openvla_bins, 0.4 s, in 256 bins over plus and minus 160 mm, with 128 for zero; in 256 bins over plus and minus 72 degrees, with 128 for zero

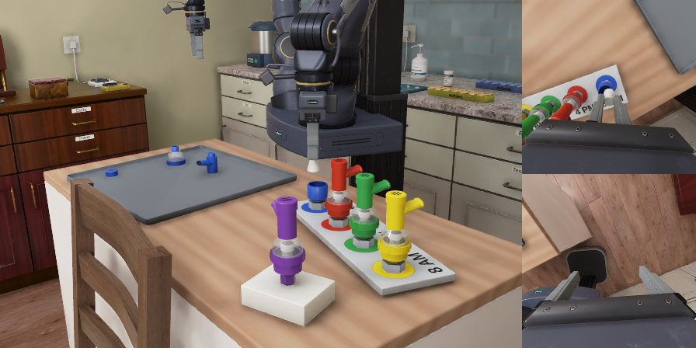R -210 -398 1890, 3 95 30, -25 -29 93, 110. L 100 -43 1098, 3 95 31, 11 -31 95, 18. Base. Camera 421, -3 -95 -30

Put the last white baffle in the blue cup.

128 128 128 128 128 128 255 133 140 126 128 128 128 34 128 128 128
